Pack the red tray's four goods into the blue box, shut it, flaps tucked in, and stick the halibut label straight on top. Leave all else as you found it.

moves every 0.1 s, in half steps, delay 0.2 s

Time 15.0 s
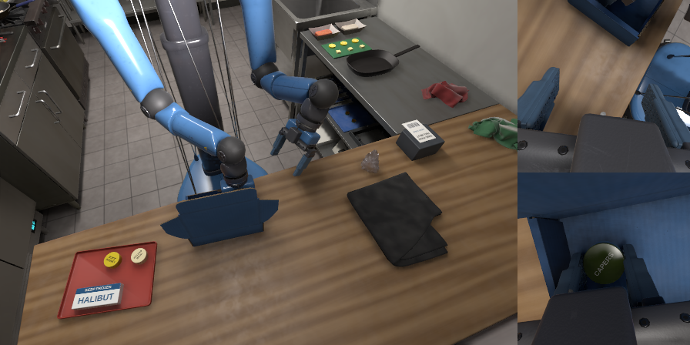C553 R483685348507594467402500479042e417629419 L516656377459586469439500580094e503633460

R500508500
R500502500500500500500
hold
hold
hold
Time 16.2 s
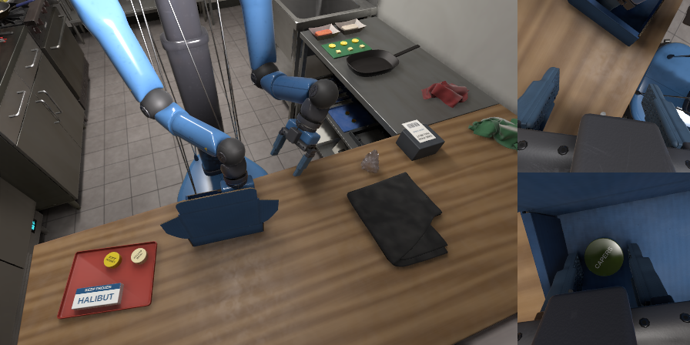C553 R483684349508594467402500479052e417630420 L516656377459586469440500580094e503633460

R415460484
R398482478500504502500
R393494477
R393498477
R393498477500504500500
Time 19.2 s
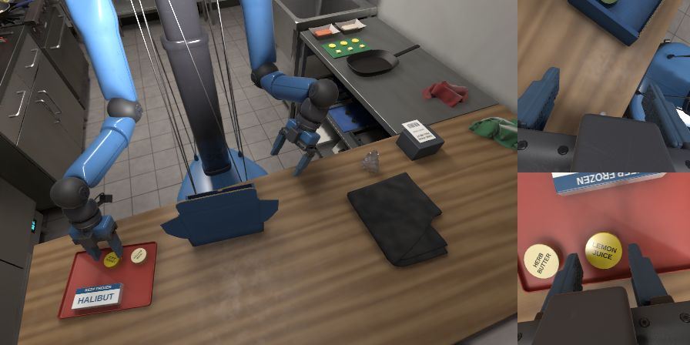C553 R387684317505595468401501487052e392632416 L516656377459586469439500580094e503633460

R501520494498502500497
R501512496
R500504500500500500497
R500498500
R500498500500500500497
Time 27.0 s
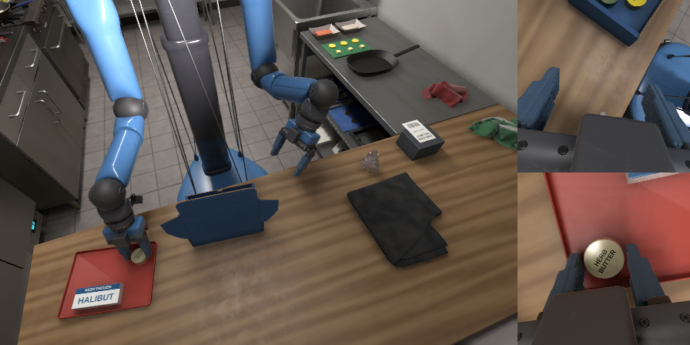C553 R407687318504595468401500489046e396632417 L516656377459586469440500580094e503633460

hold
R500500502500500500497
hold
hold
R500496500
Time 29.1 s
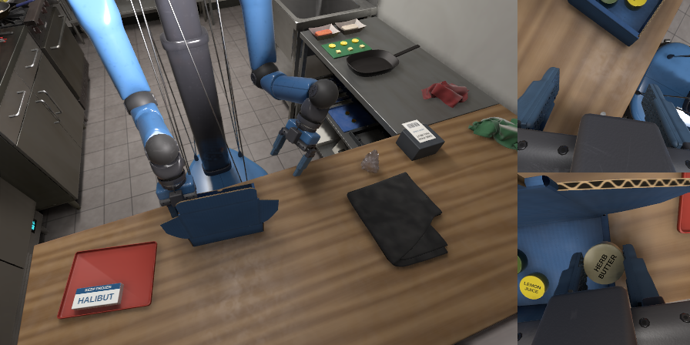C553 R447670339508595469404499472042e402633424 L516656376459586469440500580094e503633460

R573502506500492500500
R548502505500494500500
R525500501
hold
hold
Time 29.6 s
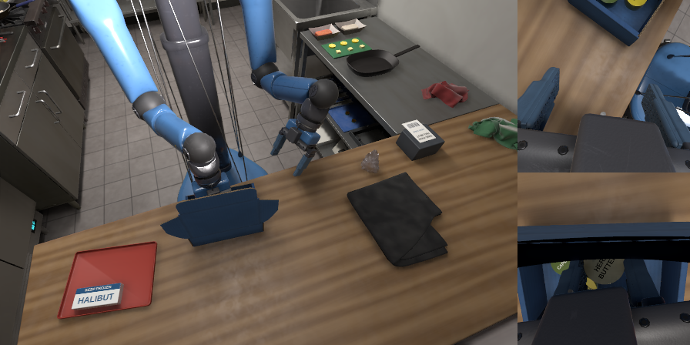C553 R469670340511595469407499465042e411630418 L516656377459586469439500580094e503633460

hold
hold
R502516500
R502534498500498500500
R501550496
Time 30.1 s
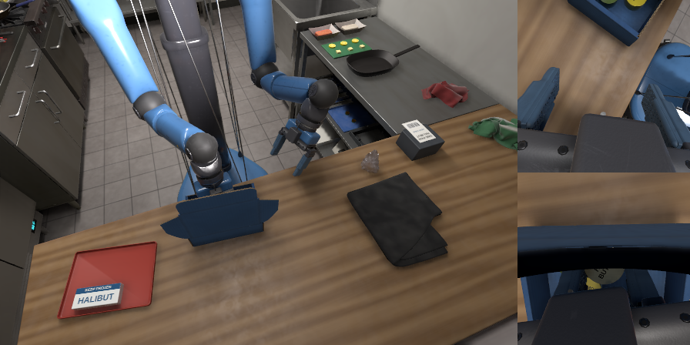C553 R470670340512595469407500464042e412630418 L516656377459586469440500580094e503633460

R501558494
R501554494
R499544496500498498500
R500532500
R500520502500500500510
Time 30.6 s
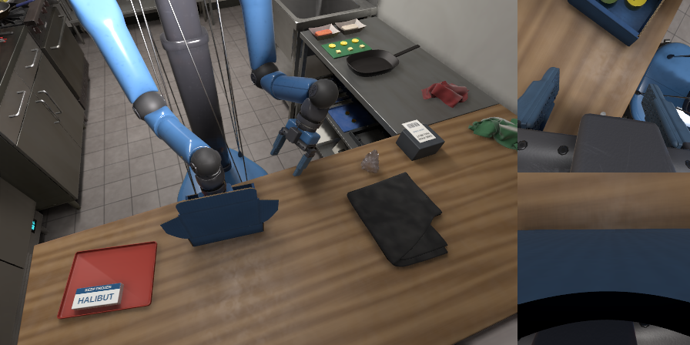C553 R470684339512595470407500463042e412630418 L516656377459586469439500580094e503633460

R500508500
hold
hold
hold
hold
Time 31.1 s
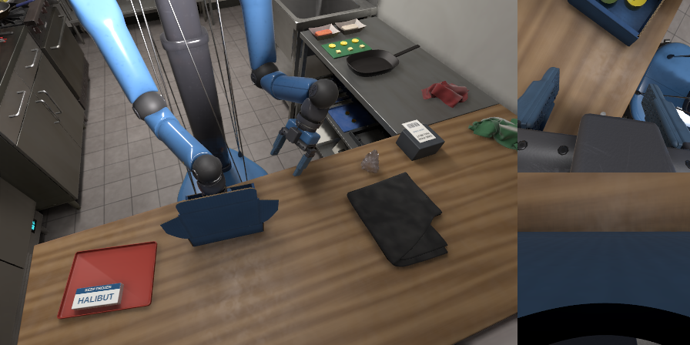C553 R470689339512595470407500463052e411630418 L516656377459586469440500580094e503633460

R497480507
R493456516
R488430531500502500500
R479418537500504500508
R446432523502514500500
R411458504504524499500
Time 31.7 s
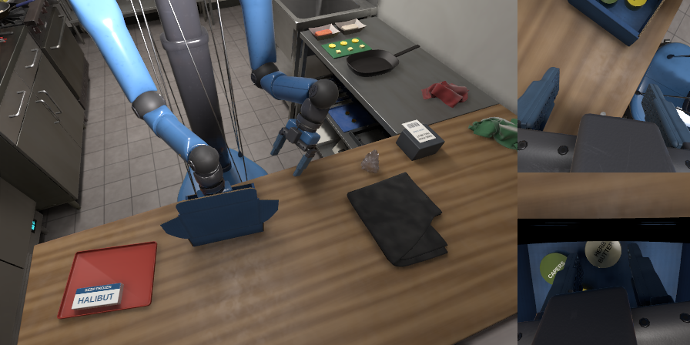C553 R469680342512594470407500463052e409631420 L516656376459586469440500580094e503633460

R394482489504528499500
R388496480502530500500
R387498476502532500500
R387498476504534499500
R391500475504534499500
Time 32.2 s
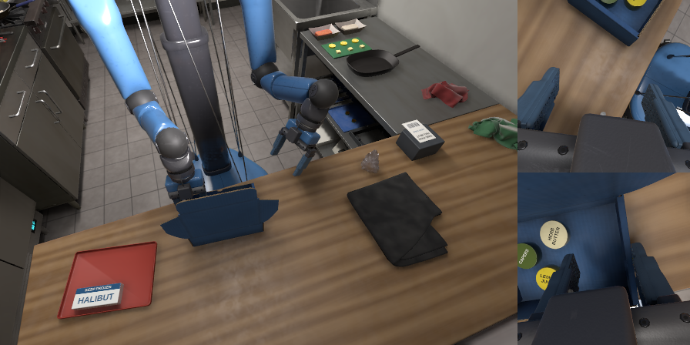C553 R446669343507595470401502483060e401633427 L516656377459586469440500580094e503633460

R394500468502534500500
R406502458502536500500
R420506449504538499500
R433506440504538499500
R444506434502536500500
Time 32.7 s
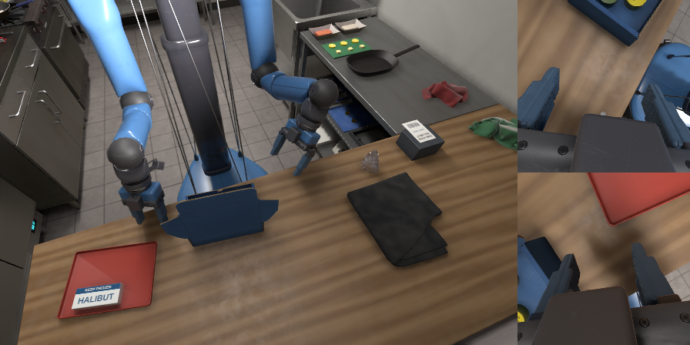C553 R417669335499596471401504515060e397634426 L516656377459586469440500580094e503633460

R456508431502536500500
R463508430502538500500
R468506433502538500500
R472506440504536499500
R478506449504536497500
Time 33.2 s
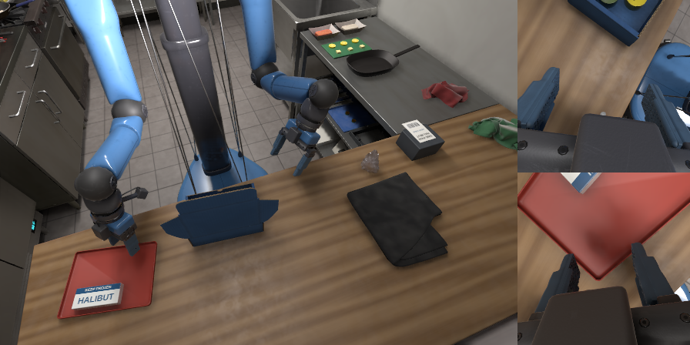C553 R402672317491597476413504549060e398630409 L516656377459586469439500580094e503633460

R481506455502536498500
R484504462502536500500
R487504466502536500500
R490504469502536498500
R491504473502536498500
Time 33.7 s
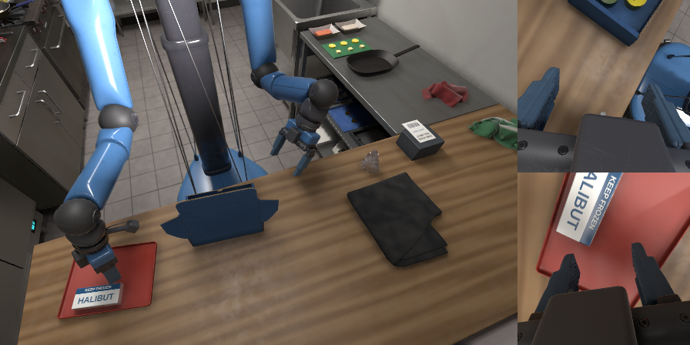C553 R396673303486598484435503576060e398622393 L516656377459586469439500580094e503633460

R493502475504536499500
R493502477504536499500
R493504477502536498500
R491504477502536498500
R494502481502530498500
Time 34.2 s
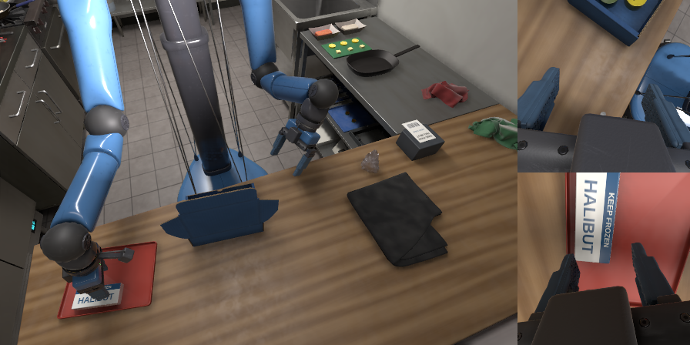C553 R393675296483598493466501594060e398613380 L516656377459586469439500580094e503633460

R495500487502520498500
R499500494502510500500
hold
hold
hold
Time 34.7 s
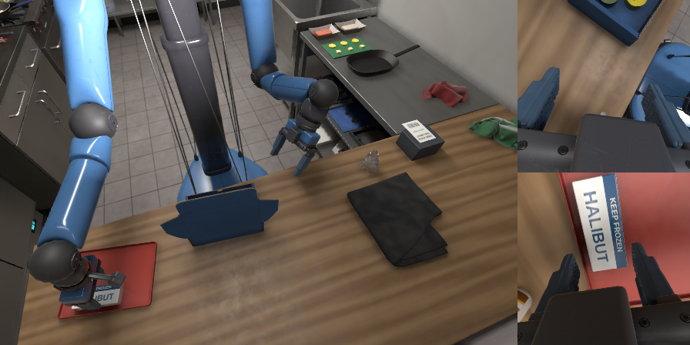C553 R392676291483599499489499599060e398605371 L516656377459586469440500580094e503633460

R490510500499500504500
R482524500498500509500
R478532500496500511500
R476534501496500511497
R480532502
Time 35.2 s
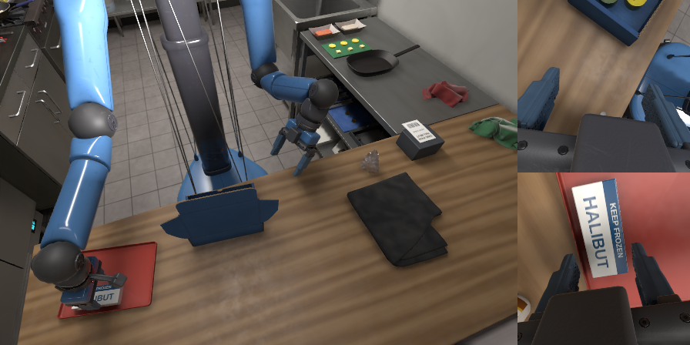C553 R390678292480598498489500599060e398605371 L516656377459586469440500580094e503633460

R488526500498500502500
R492524500
R494520501500500502497
R496512501
R500504500500498500497
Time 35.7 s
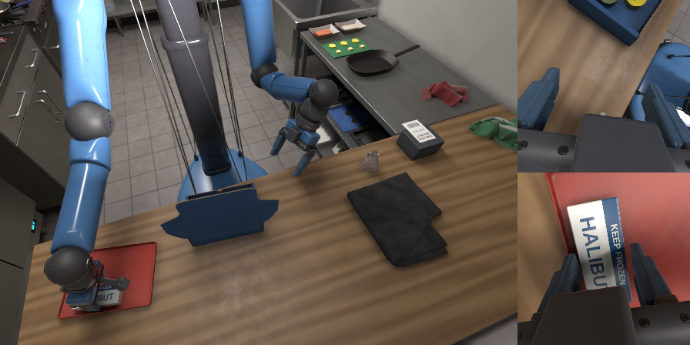C553 R385687292475597496489501599057e397602369 L516656377459586469439500580094e503633460

hold
R500498502500500500497
hold
hold
hold
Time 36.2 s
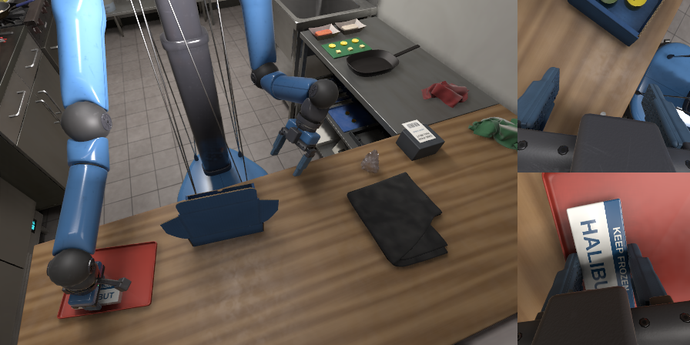C553 R385688292474596497488500599051e397601368 L516656377459586469440500580094e503633460

hold
hold
hold
R500496500
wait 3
R500478500
R500454502
R503444516500496500500
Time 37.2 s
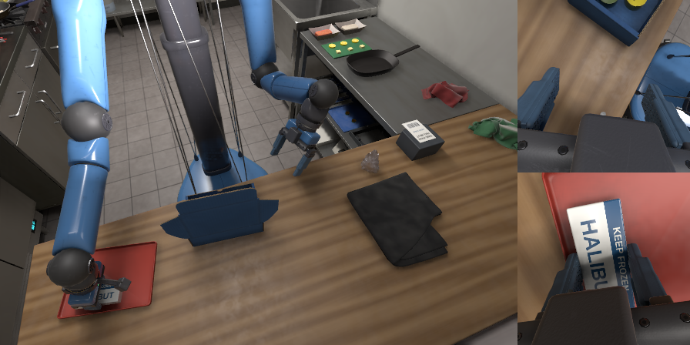C553 R385688292474596497488500599051e397601368 L516656377459586469440500580094e503633460

R505442534500492500500
R507452556500488500500
R512468579500484500500
R514480599500478500500
R515482607500476500500
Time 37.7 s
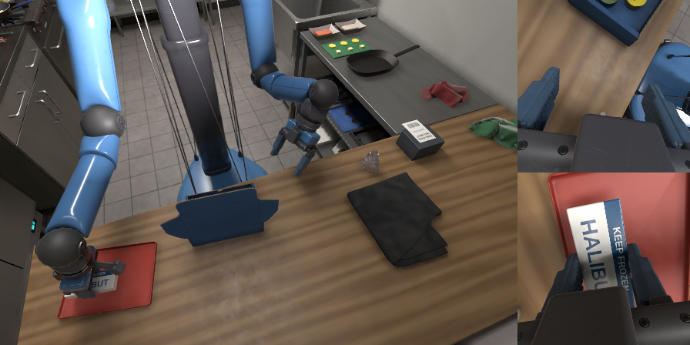C553 R386675298475597495483501599051e397615382 L516656376459586469440500580094e503633460

R516484609502476502500
R520484608502474502500
R526486597500472500500
R538490578500468500500
R548496556502464502500
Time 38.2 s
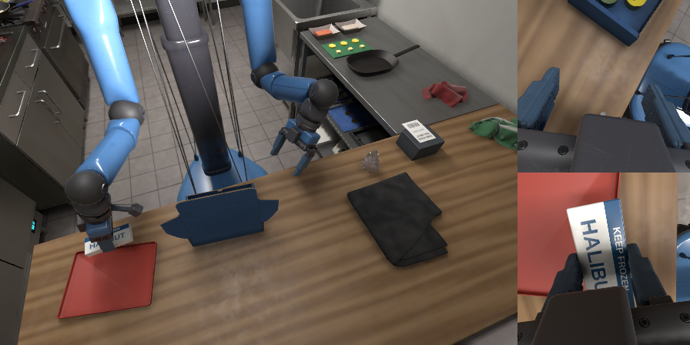C553 R391669327476597489461501592051e397630411 L516656377459586469440500580094e503633460

R554498536502464502500
R557500521502464500500
R560502512500462500500
R561502508500462500500
R561502508500464500500
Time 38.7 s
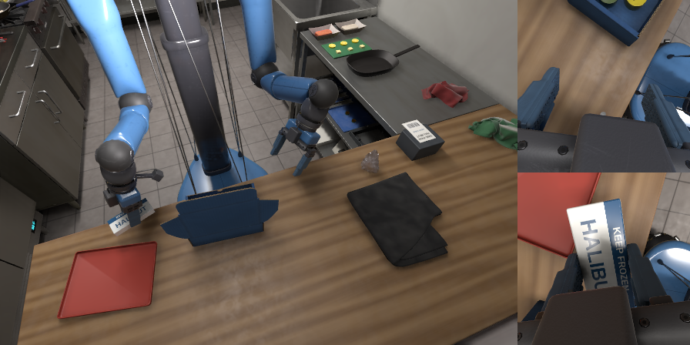C553 R404668341481597482433500575051e397634426 L516656377459586469440500580094e503633460

R561500508500464500500
R561500510500464500500
R561500508500464500500
R561502508502464500500
R561500508500464500500
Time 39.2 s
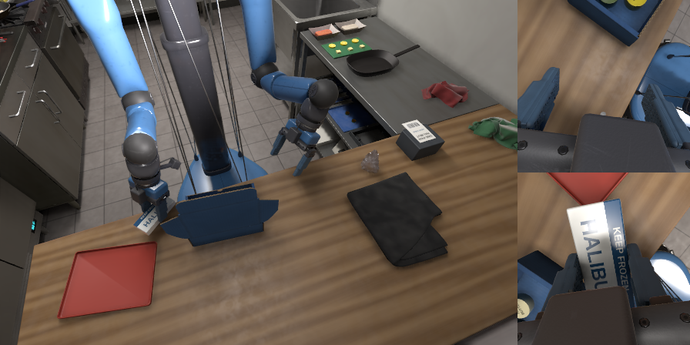C553 R421669343488596476412500547051e398634428 L516656377459586469440500580094e503633460

R561500510500464500500
R561500510500462498500
R561500508500462498500
R561500508500464500500
R561500510500464500500
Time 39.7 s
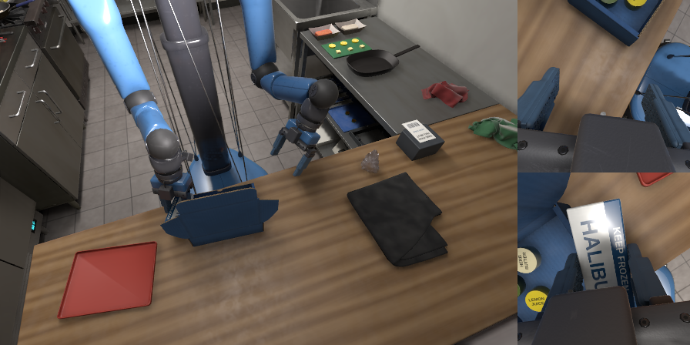C553 R438669345496596474401500513051e401634427 L516656377459586469440500580094e503633460

R553500510500468500500
R540500508500474500500
R527498505500484500500
R513498502
R502498502500498498500
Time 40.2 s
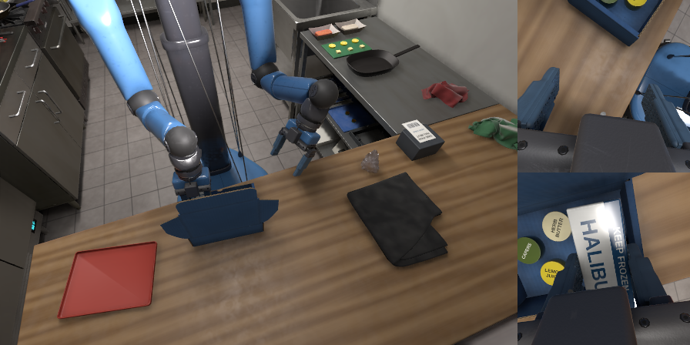C553 R453670347504596474402499482051e404633425 L516656377459586469440500580094e503633460

hold
hold
hold
R500514498
R501534494502500502500
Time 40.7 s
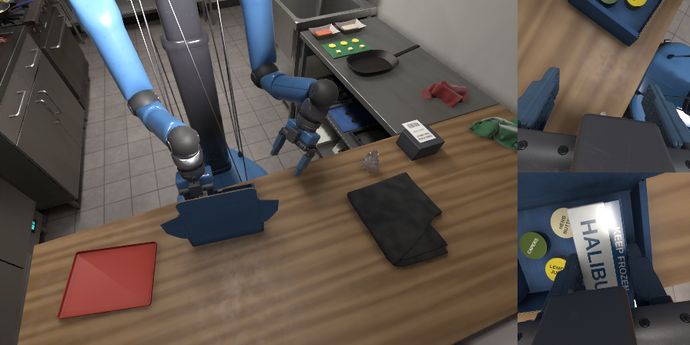C553 R455670347506596474402500479051e404633425 L516656377459586469440500580094e503633460

R500550492
R502556491
R501554496
R500544498
R500532500
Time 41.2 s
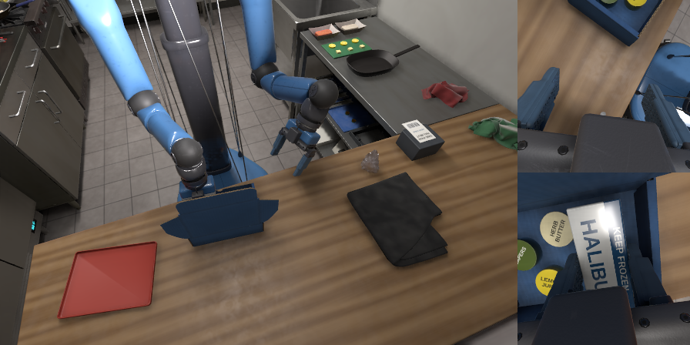C553 R455680346505597475402500479051e404633424 L516656377459586469439500580094e503633460

R500520500500500500508
R500508500
hold
hold
hold
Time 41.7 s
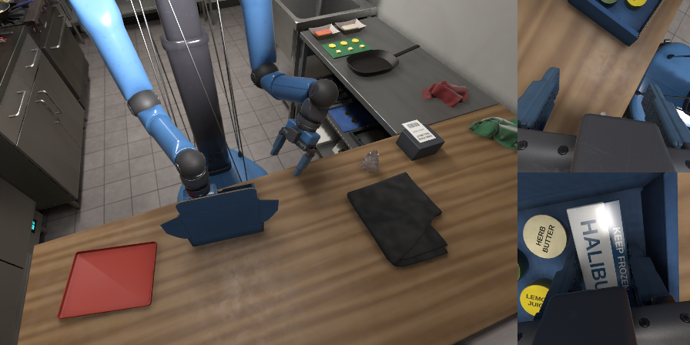C553 R455688345505597475402500479059e404633424 L516656377459586469440500580094e503633460

hold
R499480506 L499498496500500500460
R496456511 L500496492500502500460
R493430514500498498500 L500494488498502502460
R490414512500492498473 L499494484498502502460
R480424502497480496500 L498492480498502500463
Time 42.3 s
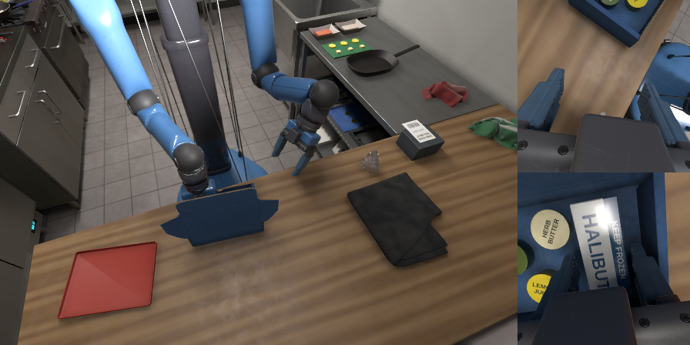C553 R454682347505597475402500479059e404633425 L516656375459586469440500580077e504633459

R472442493495470493500 L497490476498504502500
R469456488492466491500 L496490470
R471462486492466491500 L498490468498504502500
R471464486492466491500 L497488466498504502500
R471464487492466491500 L497486466498504502500
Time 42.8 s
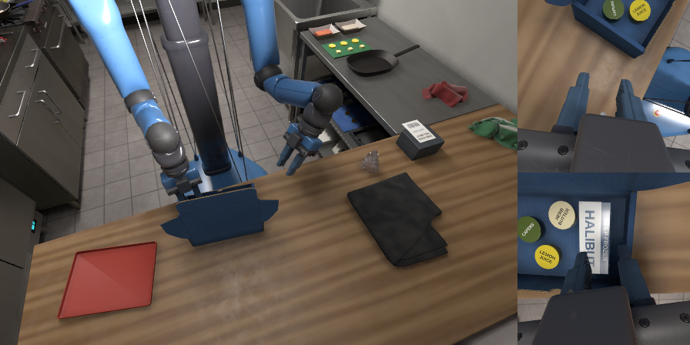C553 R448664346517595473410504456032e400634428 L516654369456584469442500582033e506632454

R471464487494466491500 L497486466498506502500
R471464487494466491500 L499488465497506505500
R473464485492466491500 L499488465
R473468485492466491500 L497486466498504502500
R474470483494466491500 L497486466498506502500
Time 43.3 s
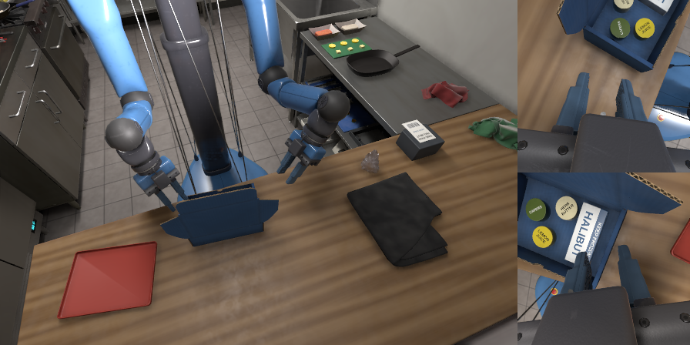C553 R440654343534591475430507429032e398634427 L515650359452582470446499584033e510629445

R475472478494466491500 L497488466498504502500
R478478474492466491500 L497488466496504503500
R482482471492466491500 L497488466497504505500
R487486468494468491500 L498490470499504504500
R489490464495468493500 L499490474498504502500
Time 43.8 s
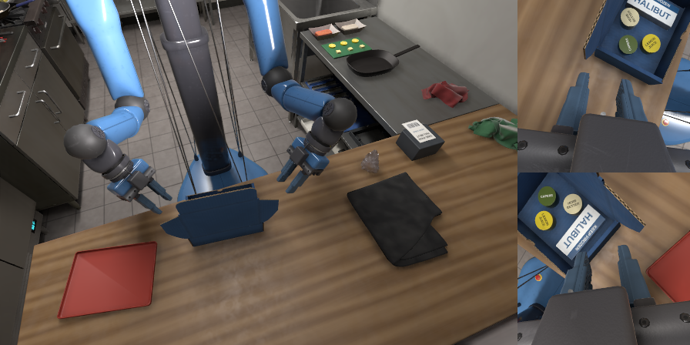C553 R433647337549585482457506410032e396633420 L514647350448580471450500587033e513625437

R488494460493466493500 L500492480
R490494461492468491500 L499494484498502500500
R492496469495474493500 L498494488
R494496479497480495500 L498496492
R498498488497490496500 L499498496
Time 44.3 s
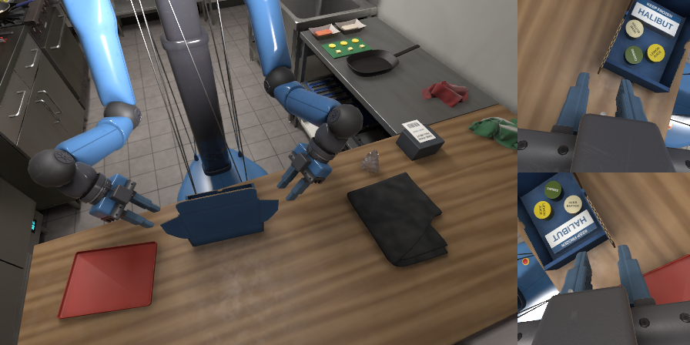C553 R430645327559580494487502401032e395628406 L514645343446579471453500588033e515621431

R499498496
hold
hold
hold
hold
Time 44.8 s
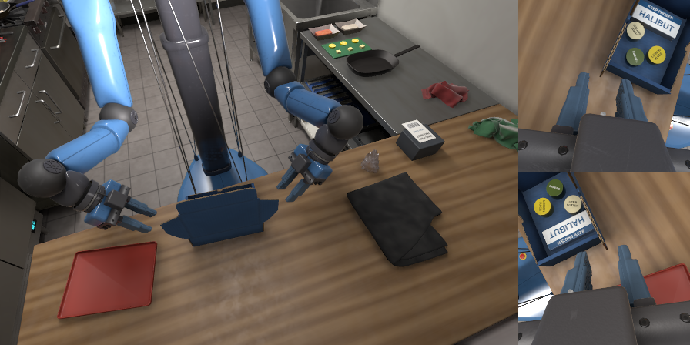C553 R430645324561579497494501400032e394627401 L513645343446579471453500588033e515621430

hold
R500502500
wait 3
R513514502 L491514496500502502500
R525528503498500500490 L480530490500502502489
R531540504498502500500 L471540487500498500500
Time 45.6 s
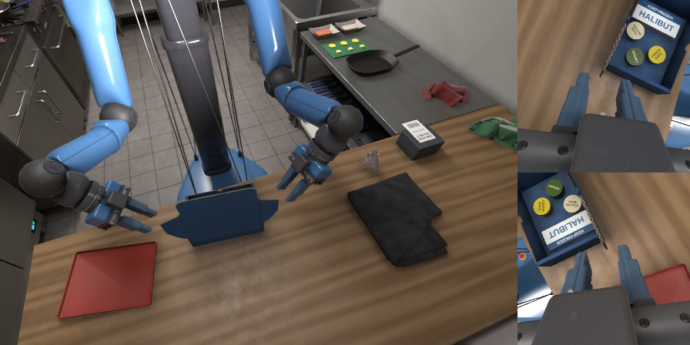C553 R430645324561579497493501400032e394627401 L513645343446579471453500588033e515621430

R533542504498506500500 L469542490500492500500
R522530510498518502500 L473532499500482498500
R512516518500530502500 L482516510500470498500
R506504519498536502500 L487506515500464498500
R504502518498536502500 L489502516502464498500
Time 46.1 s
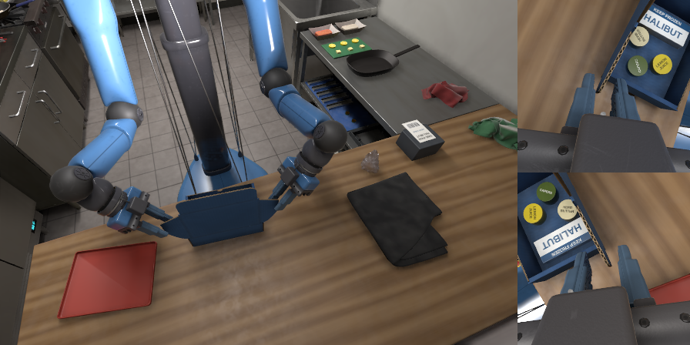C553 R437654325560580492487500401032e396629407 L507654340448579468448500585022e511623433

R501502516498534502500 L491502514502466498500
R503502516498534500500 L490502512500466498500
R505500515498536500500 L490502512500464498500
R506500519500536500500 L488502513500464498500
R508500521498534500500 L484500513498466498500
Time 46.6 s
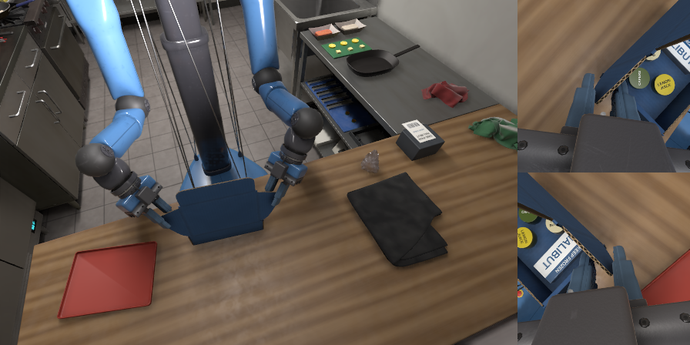C553 R438655330552580472455498411022e396633422 L504655344463580453422501563022e504629445

R512502520498534498500 L480502512498466500500
R514502518497534496500 L480502510496466501500
R514504518497534496500 L480504510496466501500
R516504517497534496500 L477504509496466501500
R516506517495534497493 L477506509496466503494
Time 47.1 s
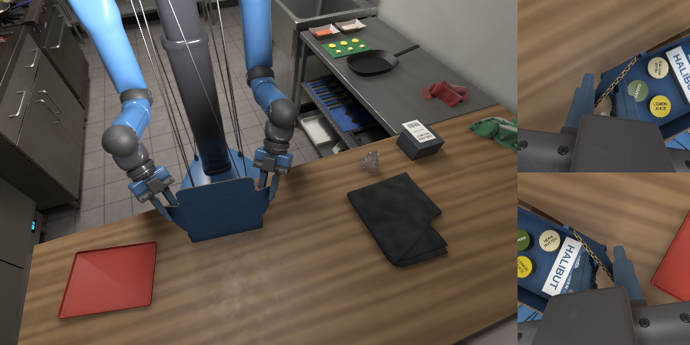C553 R440656334539580454427496431023e395634434 L501656347482580442406503533022e498633457

R515508515495534497500 L479506506495466503500
R517508513495534495500 L479508506492466502500
R519508513495534493500 L478508504490466502500
R519510513493532493500 L478510504491468504500
R514508509493526493500 L482508502493474504500
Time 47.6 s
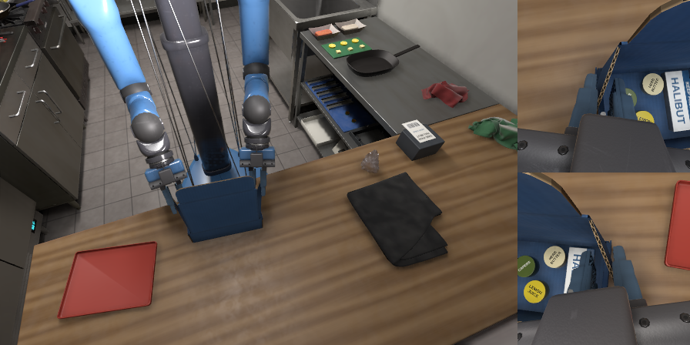C553 R443657339524576440409497459016e392634441 L495657350502576435400503501017e495634465

R511506506495518495500 L488506500494482501500
L494504499498490500500
R504504501
hold
hold
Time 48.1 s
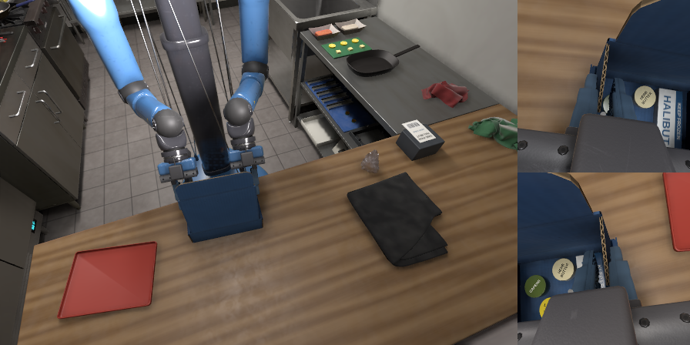C553 R446658341514572432402500479016e390634443 L492658351514572432402500479017e495634468

R493500507504500501484 L504502509504502501483
R486498513509500502500 L507500517509502502500
R490496510507500503500 L505498513
R497498505
R499502504496500499500 L499502504496500499500
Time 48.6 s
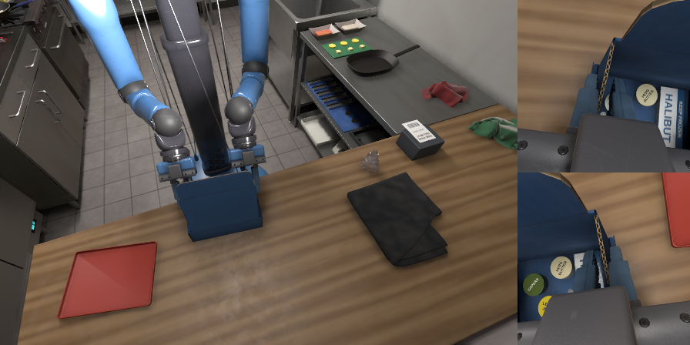C553 R445658343514574434402500479016e390634443 L493658353513574434402499479017e495634468

R499506506487500496500 L499506504489500496500
R498512509481500496500 L498510509481500496500
R498514511476500495500 L496514511476500495500
R498516511475500495500 L498516511475500495500
R498518509475500495500 L498518509476500495500
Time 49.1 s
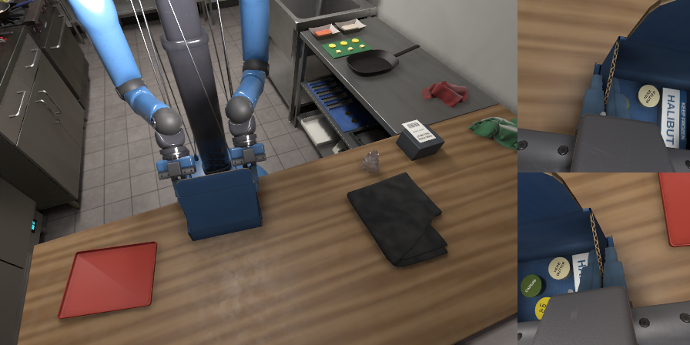C553 R444659344515568429402500480006e386634448 L493659354515568429402500479006e496634474

R497520507476498495500 L500520508476500495500
R497520507476498495500 L499520506476500495500
R499522504476500495500 L499522506476500495500
R499522504476500495500 L499522504476500495500
R499522504476500495500 L501524504476500495500
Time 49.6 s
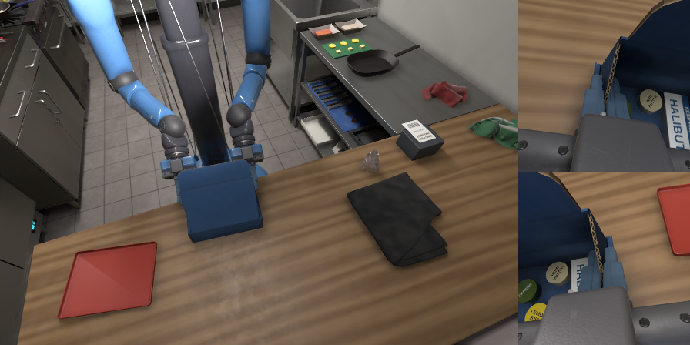C553 R443663347518547414402500479006e378631456 L492663357518547414402500479006e498634486

R498522502477500496500 L500522502478498494500
R500518502481500496500 L500520502483498495500
R502514500487500496512 L498516500487500498500
R502510500 L498510500494500499500
R502504498500500500500
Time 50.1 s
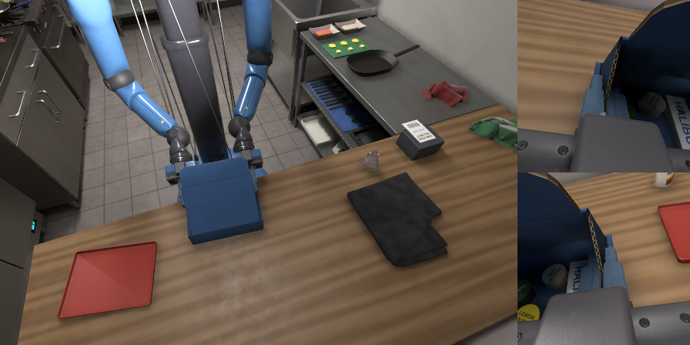C553 R443668348520525405402500479006e375631456 L492668359520525405402500479006e499633489

hold
R498498502
R493490518504500501500
R490482533511502502500
R486472542513502504500
